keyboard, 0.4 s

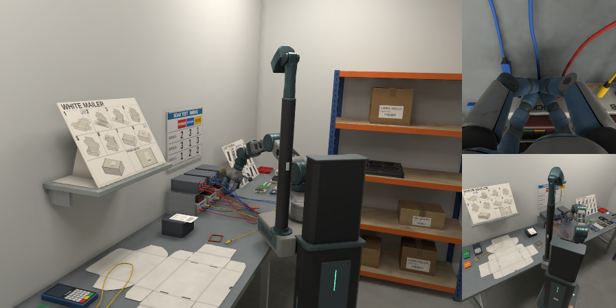R 3 682 2237, -33 93 13, -87 -25 -41, 5, tips 0 -9 156, 9 0 156, 0 15 158, -14 0 159. Base. Camera 731, 1 20 98, 100 -3 0

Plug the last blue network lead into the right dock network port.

> a5 r1 w3 x5 thumb 0 2 -2 index -3 0 -4 middle 0 -3 -4 ring 3 0 -4
